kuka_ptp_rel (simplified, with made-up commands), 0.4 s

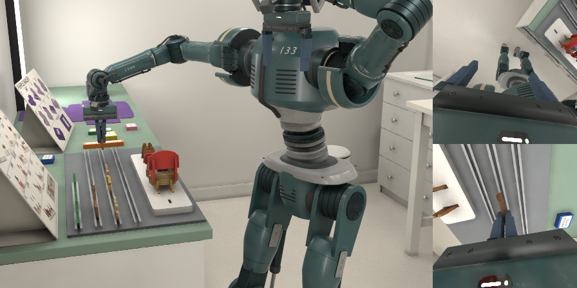R joints 88 94 -104 84 -88 74 -77, 330 -613 101, 0 0 -100, 91 -40 1, 5. L joints 135 49 -82 126 -40 104 -95, 237 165 431, 0 0 -100, 0 -100 0, 110. Torso joints 479. Base. Camera 1205 1122 620, -60 -75 -27, -78 62 -1

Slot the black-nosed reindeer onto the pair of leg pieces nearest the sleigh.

R: PTP_REL {A1 7.09, A2 7.83, A3 -2.68, A4 27.01, A5 -6.66, A6 5.51, A7 20.01}
R: GRIP(0.0)
L: PTP_REL {A1 -0.15, A2 0.09, A3 -0.09, A4 0.28, A5 -0.17, A6 -0.21, A7 0.03}
SET_torso({t1 1.7})
